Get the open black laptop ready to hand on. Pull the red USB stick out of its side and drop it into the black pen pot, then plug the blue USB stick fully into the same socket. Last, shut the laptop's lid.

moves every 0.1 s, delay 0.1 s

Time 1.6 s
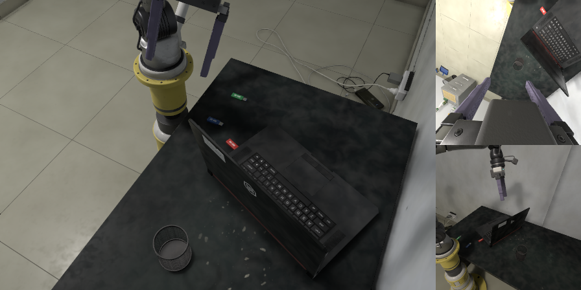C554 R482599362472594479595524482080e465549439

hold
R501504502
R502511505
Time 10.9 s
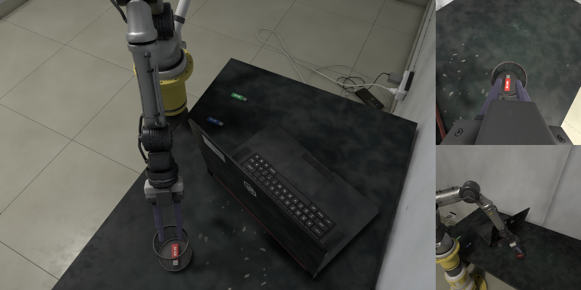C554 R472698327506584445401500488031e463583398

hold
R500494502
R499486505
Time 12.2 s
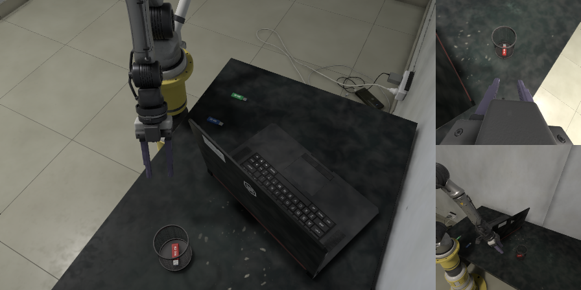C554 R463686365503588453400500494040e459566428

R512505557508493500500e502489520
R523505554508488501500e505491518
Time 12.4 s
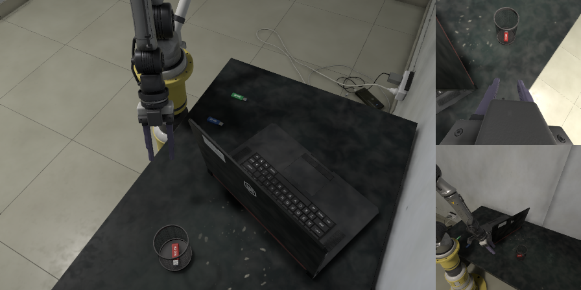C554 R463687378503590458400500492040e459564435

R535507548509480502500e507495513
R543509543510474503500e509500509
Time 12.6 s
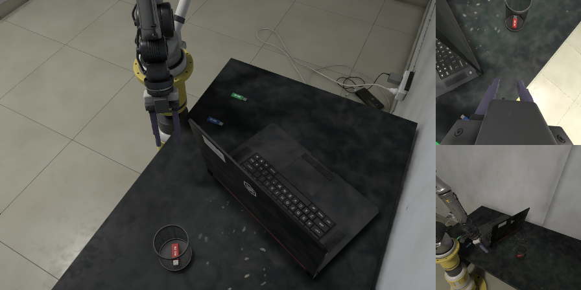C554 R466688387505592462401500487040e459562439

R542514544514472505500e511507505
R538519546518472509500e520510490
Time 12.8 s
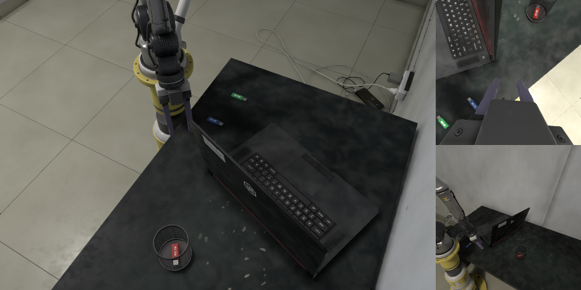C554 R476690400510595471406499465040e461562441

R531524547520472513500e536512474
R524526547520472515500e548515470
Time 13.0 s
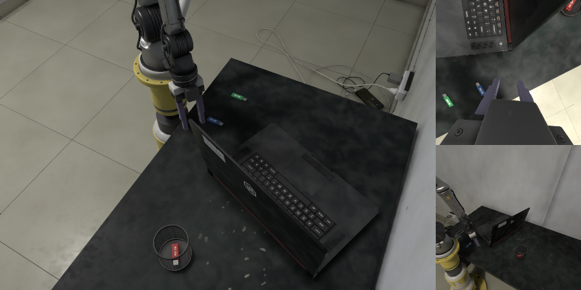C554 R483694409508599486415499447040e464564441

R520523544517473514500
R517519538512475512500
